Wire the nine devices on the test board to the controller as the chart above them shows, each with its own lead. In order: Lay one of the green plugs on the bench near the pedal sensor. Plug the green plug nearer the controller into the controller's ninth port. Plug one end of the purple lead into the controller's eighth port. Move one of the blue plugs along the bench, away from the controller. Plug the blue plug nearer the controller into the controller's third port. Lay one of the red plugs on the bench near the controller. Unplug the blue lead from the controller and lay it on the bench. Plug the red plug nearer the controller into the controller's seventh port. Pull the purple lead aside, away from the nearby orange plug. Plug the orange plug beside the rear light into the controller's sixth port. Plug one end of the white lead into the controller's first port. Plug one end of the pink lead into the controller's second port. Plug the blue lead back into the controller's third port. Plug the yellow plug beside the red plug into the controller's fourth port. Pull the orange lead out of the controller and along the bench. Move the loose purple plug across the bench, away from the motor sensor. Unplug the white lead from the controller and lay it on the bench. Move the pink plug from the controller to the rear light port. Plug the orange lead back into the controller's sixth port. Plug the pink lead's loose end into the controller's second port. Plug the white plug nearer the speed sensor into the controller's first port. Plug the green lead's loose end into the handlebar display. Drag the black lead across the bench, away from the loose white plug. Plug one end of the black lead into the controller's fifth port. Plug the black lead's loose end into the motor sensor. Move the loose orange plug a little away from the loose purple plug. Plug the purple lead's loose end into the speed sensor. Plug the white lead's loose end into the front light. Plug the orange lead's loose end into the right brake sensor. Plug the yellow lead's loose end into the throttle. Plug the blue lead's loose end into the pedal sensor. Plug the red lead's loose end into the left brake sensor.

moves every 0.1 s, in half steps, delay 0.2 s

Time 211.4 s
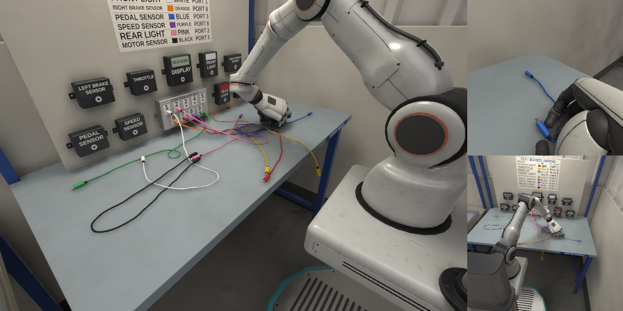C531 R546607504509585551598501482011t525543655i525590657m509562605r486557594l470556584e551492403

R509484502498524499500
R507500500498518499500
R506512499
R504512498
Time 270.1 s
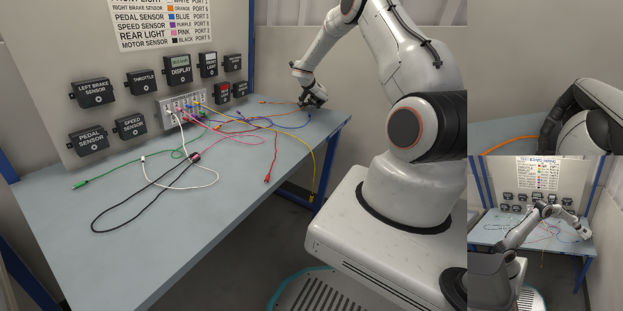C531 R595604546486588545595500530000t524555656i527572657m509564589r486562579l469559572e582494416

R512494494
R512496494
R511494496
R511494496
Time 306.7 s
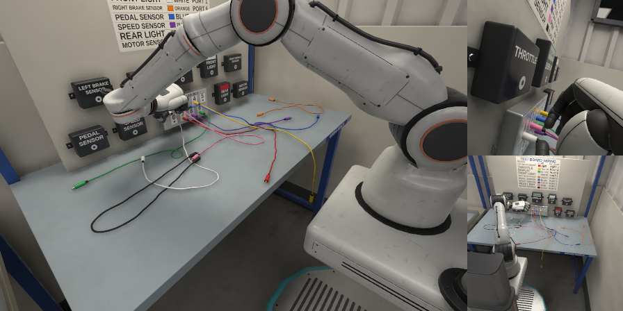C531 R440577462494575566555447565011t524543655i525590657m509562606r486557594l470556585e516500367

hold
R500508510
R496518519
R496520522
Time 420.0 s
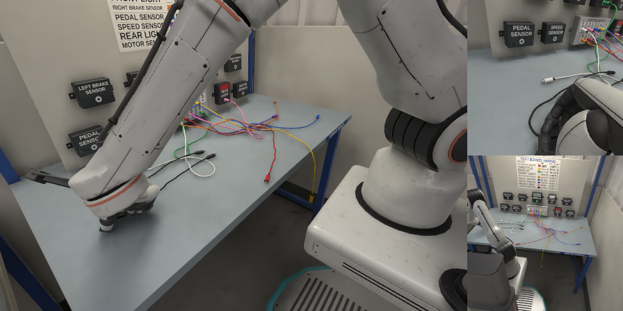C531 R424607352456590501503500600000t525555654i526575657m509562605r486557594l470556585e529480331

Rt499501499
Rt500507496i501492495m500500498r500500498l501500498
Rt501515492i502485490m500500495r500500496l501500496
Rt502521488i504480486r500500496
Rm500500495r500500496l501501496
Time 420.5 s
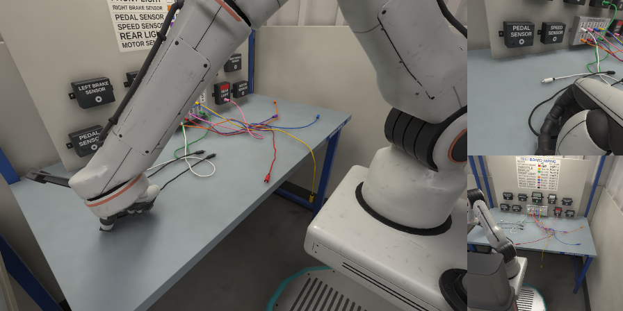C531 R424607352456590501503500600000t525556655i527574657m509562604r486557593l470556583e529480331

Rt501519490i502482488m500500496r500500496l501501496
Rt502520488i503480486m500500496r500500496
Rm500500496r499501496l500501497
R504500498m500500496r499501496l500501497
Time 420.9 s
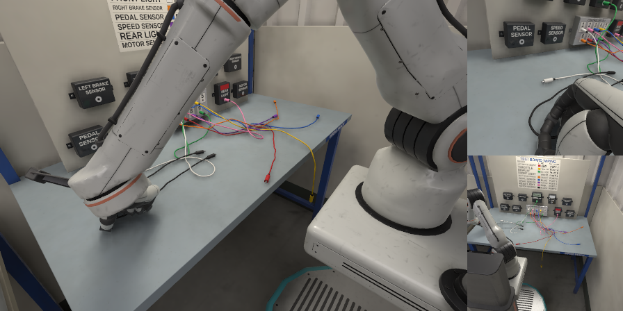C531 R424607352456590501503500600000t525557655i527574657m509562597r486557587l470557578e529480331

R507494488i503480486m500500496r500501496l500501497
R509488474500502500500m500501496r500501497l500501497
R511484461t502519489i503482487m500501497r500501497
R513486455500502500500t501516491i502485490m500501497r499502498l500501498
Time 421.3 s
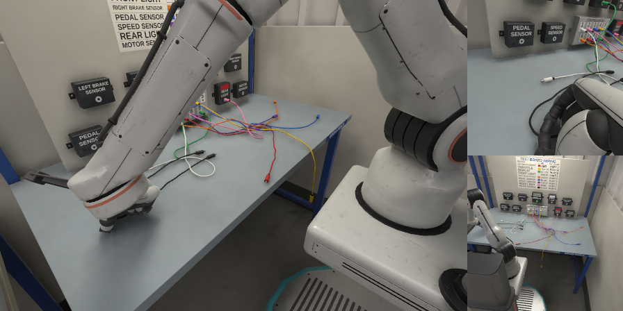C531 R425607350456590501504500600000t525557655i527574657m509562592r486558582l470558574e529479331

R515490449500504500500t501512494i502488493m500501497r499502498l500501498
R516492445m500501499l500501499
R517494440500502500500t500514492i501486491r500502499
R516496437498502499500t500516491i501484489
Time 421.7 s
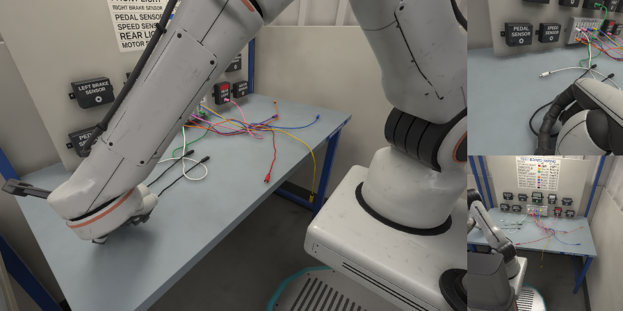C531 R428604339456590503506500600000t526557655i528574658m509564588r486560579l469560572e531479326

R516498437498502499500t500518490i501483488
R518500439500502500500t501520489i502481487
R518502441500504500500t502521488i503480486
R516502445
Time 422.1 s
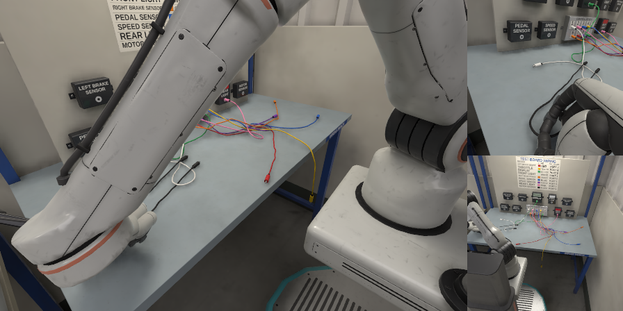C531 R431604325456590504508500600000t525557655i527574658m509564588r486561579l469560571e533479320

R515504446498502499500
R516506452l501499501
R511508458t502519489i504481487
R509506467500502500500t502517490i503483489
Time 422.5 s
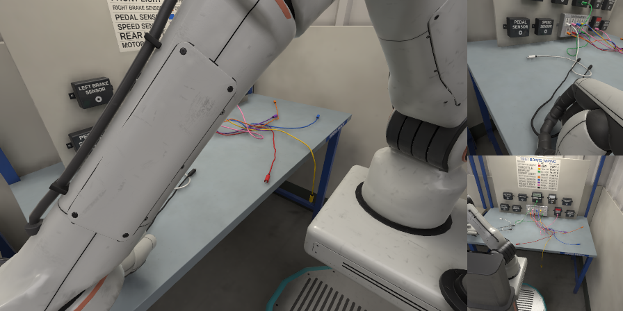C531 R435605313457590505510500599000t525557655i527574658m509564588r486561579l469560571e533481314

R506504482t501513493i502487492m500501499r499501499l500501499
R504500495t501510494i502489493
hold
Rm500499501l501499501
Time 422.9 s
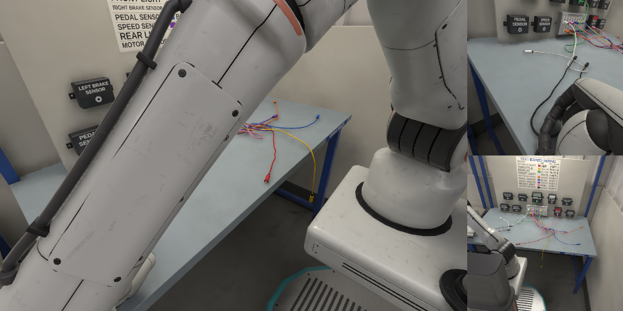C531 R436607307457590506512499599000t525557655i527574658m509565588r485562579l469560571e533484309

R502496501r500500501
R504488498
R508478493
R511470488
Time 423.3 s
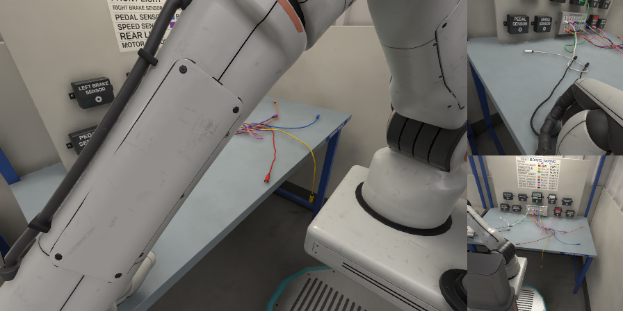C531 R436606307457590505511500599000t525557655i526574658m509564588r485562579l469560572e533483310

R514466488
R516462485
R519462481
R523460479499498502500t501512494
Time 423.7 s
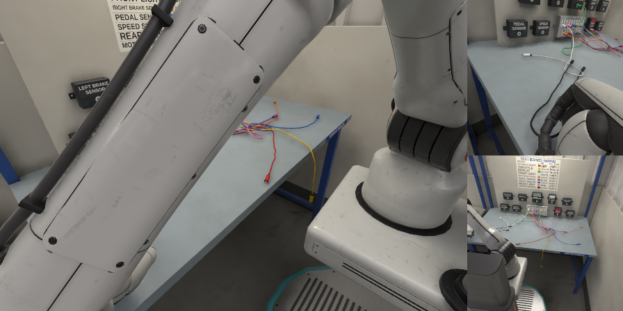C531 R439600305457590505511500599000t525557655i526574658m509564589r485562579l469559572e536480310

R525460479
R527460477t501511494
R525462476t502513493i503487492
R528462476t502515492i503486491
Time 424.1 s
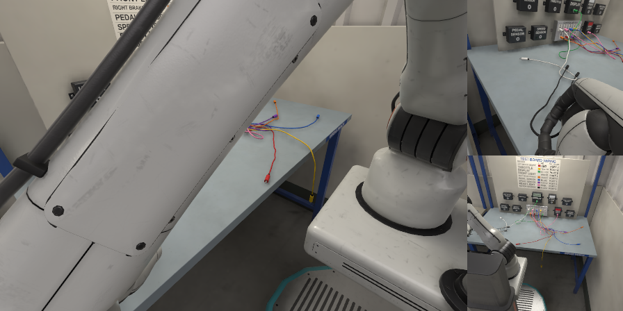C531 R444591300456590504510501599000t525557655i526574658m509564589r485562579l469559572e542476311

R528464476t501516491i502484489
R528466476t500518490i501482488
R527470477t502520488i503480486
R524472481t502521488
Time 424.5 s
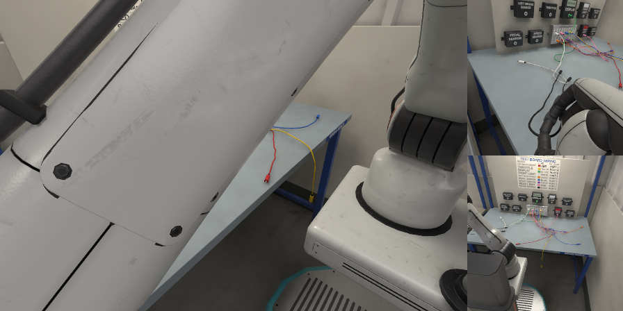C531 R450583294456590504510501599000t525557655i527574658m509564589r485562579l469559572e548472311

R524474481
R522478484t502519489i503481487
R517482487t502518489r500500499
R510488493t502516491i503484489
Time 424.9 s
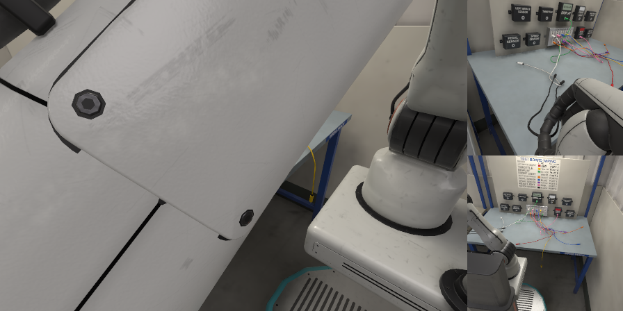C531 R455577289456590504510500599000t525557655i527574658m509564589r485562579l469559572e552470311

Rt501512493i502488492m500501499l500501499
Rt501510494i502489493
Rl501500500
Rm500499501
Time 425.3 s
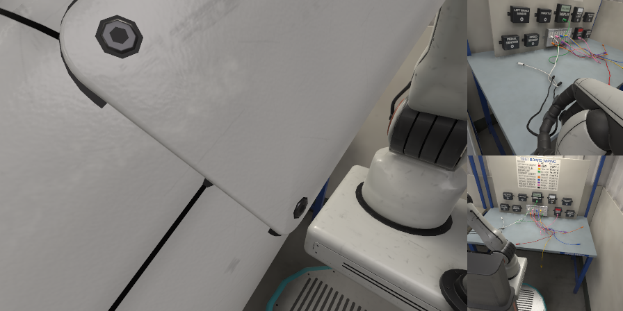C531 R457575288456590504510500599000t527557656i530574658m509565588r486562579l468560571e554469311

hold
hold
R499500502
hold
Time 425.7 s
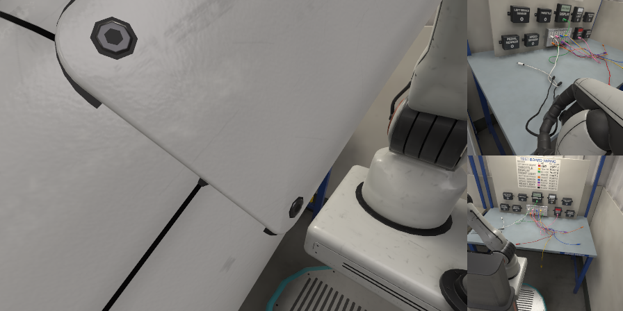C531 R457575288456590504510500599000t526557655i528574658m509564589r486562579l469560572e554469311

hold
hold
R504496501
R507496498
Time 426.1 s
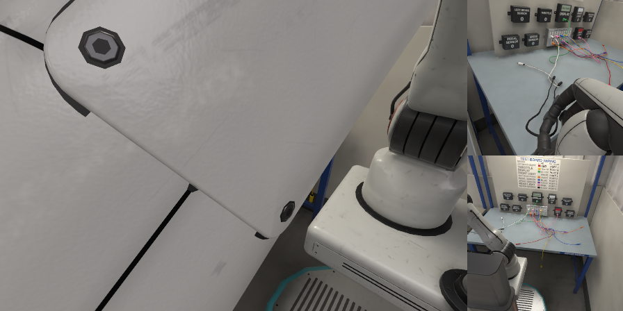C531 R456575288456590504510500599000t526557655i528574658m509564589r486562579l469560572e553469311

R508496493500498500500
R508494493
R508494493
R508494493500498500500
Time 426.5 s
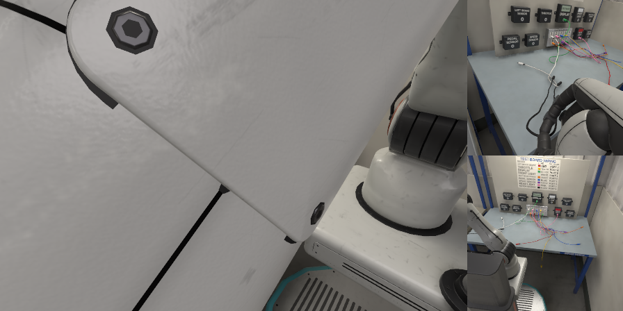C531 R457575287456590504510500600000t526557655i528574658m509564589r486562579l469560572e554469311

R508494493
R509494494
R508494493
R508496493500498500500
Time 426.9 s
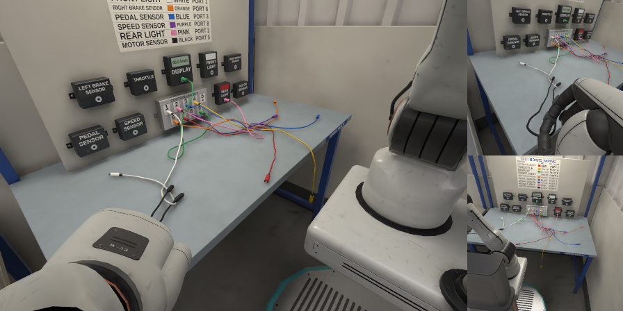C531 R459574285456590504509500600000t526557655i528574658m509564589r486562579l469560572e555468311

R508496493
R509494494
R508494493
R508494493500498500500
